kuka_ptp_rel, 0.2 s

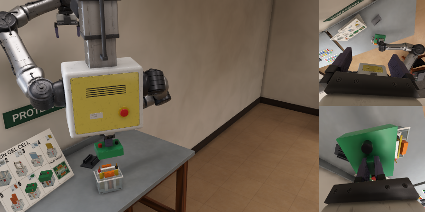R joints 60 27 -104 126 51 -85 -168, 282 -60 215, 1 0 -100, -100 -5 -1, 16. L joints 131 23 -94 85 127 -105 66, 460 81 781, 1 0 -100, 0 -100 0, 94. Torso joints 540. Base. Camera -1255 208 1069, 87 -32 -38, -34 -94 1

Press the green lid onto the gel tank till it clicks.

R: PTP_REL {A1 -0.40, A2 -0.40, A3 -0.24, A4 0.41, A5 -0.51, A6 -0.40, A7 0.81}
R: GRIP(0.0)
L: PTP_REL {A1 -0.01, A2 0.02, A3 0.00, A4 0.05, A5 0.00, A6 0.02, A7 0.02}
